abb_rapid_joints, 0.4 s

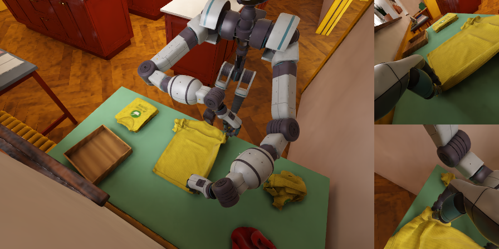R joints 86 27 -77 118 70 -64 -2, 501 151 133, 1 1 -100, 3 100 1, 0, tips 20 45 154, 31 63 155, 6 62 153. L joints 80 24 -48 59 85 -82 -69, 850 134 54, 0 0 -100, -1 100 0, 0, tips 21 -46 154, 30 -65 155, 6 -63 154. Torso joints 485. Base. Camera 1106 192 974, -51 -26 -82, -48 87 2
T_ROB_R: MoveAbsJ [85.7,27.3,-76.8,118.5,70.3,-63.7,-2.2], vmax, fine, tool0;
T_ROB_R: g_MoveTo 0.0;
T_ROB_R: Set_thumb [20.5,45.5,153.9];
T_ROB_R: Set_index [30.6,63.1,155.1];
T_ROB_R: Set_middle [5.7,62.0,153.2];
T_ROB_L: MoveAbsJ [80.3,24.4,-47.7,59.0,85.3,-81.9,-68.8], vmax, fine, tool0;
T_ROB_L: g_MoveTo 0.0;
T_ROB_L: Set_thumb [21.0,-45.5,153.7];
T_ROB_L: Set_index [29.6,-65.3,155.0];
T_ROB_L: Set_middle [5.6,-63.1,153.7];
Set_torso [485.0];
Set_base [0.0,0.0,0.0];

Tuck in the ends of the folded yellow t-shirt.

T_ROB_R: MoveAbsJ [85.8,30.7,-75.7,120.6,72.4,-64.0,-3.7], vmax, fine, tool0;
T_ROB_R: Set_thumb [22.6,63.8,148.0];
T_ROB_R: Set_index [29.3,52.1,150.8];
T_ROB_R: Set_middle [5.8,60.6,152.4];
T_ROB_L: MoveAbsJ [80.5,24.0,-47.7,58.8,85.1,-81.9,-68.6], vmax, fine, tool0;
T_ROB_L: Set_thumb [23.2,-63.0,147.9];
T_ROB_L: Set_index [29.0,-54.3,150.7];
T_ROB_L: Set_middle [6.0,-60.3,152.3];
